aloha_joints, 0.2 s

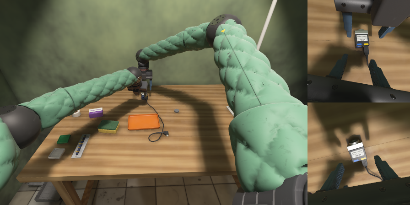R joints -64 137 36 69 125 -70 -137, 912 -553 838, -7 4 -100, -57 -82 1, 72. L joints 86 -16 -92 56 70 -55 31, 862 -493 840, 38 -41 -83, -73 -69 0, 51. Torso joints 541. Camera 137 -62 1320, 68 -50 -55, -59 -81 0
[1.502, -0.272, -1.614, 0.979, 1.230, -0.968, 0.539, 0.46, -1.124, 2.383, 0.634, 1.196, 2.187, -1.219, -2.394, 0.65, 0.541]

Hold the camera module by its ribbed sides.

[1.491, -0.279, -1.622, 0.966, 1.220, -0.949, 0.537, 0.46, -1.125, 2.404, 0.599, 1.183, 2.225, -1.196, -2.443, 0.65, 0.542]
